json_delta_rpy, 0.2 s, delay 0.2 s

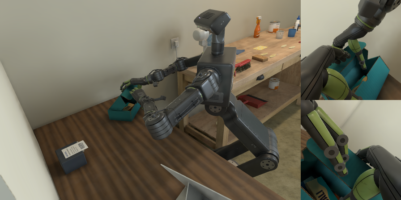R 558 59 139, 54 28 -79, 70 38 61, 96, tips 15 -12 123, 21 96 126, 4 106 125, -12 106 122, -27 103 103. L 462 107 130, 47 -47 -75, -54 52 -66, 96, tips 15 12 123, 21 -106 124, 4 -106 125, -13 -107 122, -29 -104 102. Base. Camera -109 1133 778, 38 -78 -49, -92 -38 -10

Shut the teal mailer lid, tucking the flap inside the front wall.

{"right": {"index": {"index_x": 0.1, "index_y": 1.1, "index_z": 0.2}}}
